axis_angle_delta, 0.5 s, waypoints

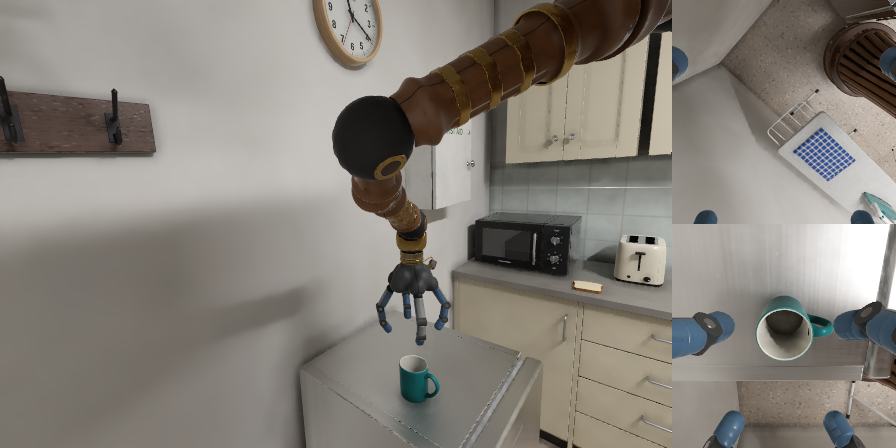R 521 -274 210, 0 0 -100, -71 71 0, 115, tips 0 -67 179, 67 0 179, 0 67 179, -67 0 179. L 562 381 888, 0 0 -100, 0 -100 0, 195, tips 0 110 179, 110 0 179, 0 -110 179, -110 0 179. Camera 104 395 633, 71 -68 -17, -70 -71 -6

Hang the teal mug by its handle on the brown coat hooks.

right position: -0.2 0.7 -7.7; rotation: -0.21 -0.39 0.90 0.4; gripper: 11.5; thumb: 0.0 0.0 0.0; index: 0.0 0.0 0.0; middle: 0.0 0.0 0.0; ring: -0.1 0.0 0.0
left position: 0.0 0.0 0.0; rotation: 0.79 -0.61 -0.04 0.1
